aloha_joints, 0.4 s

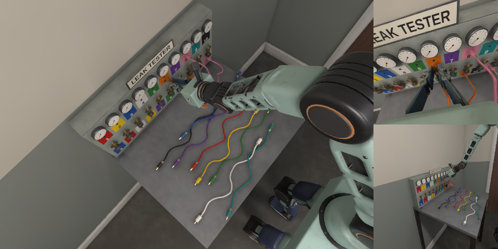R joints 0 36 -6 114 -12 -28 11, 704 -41 208, 83 -1 -55, -1 -100 1, 13. Torso joints 405. Base. Camera 319 224 938, 30 -21 -93, -75 -65 -10
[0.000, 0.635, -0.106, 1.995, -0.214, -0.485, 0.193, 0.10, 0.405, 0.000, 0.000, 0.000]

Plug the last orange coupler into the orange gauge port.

[-0.002, 0.642, -0.105, 1.976, -0.213, -0.475, 0.195, 0.00, 0.405, 0.000, 0.000, 0.000]
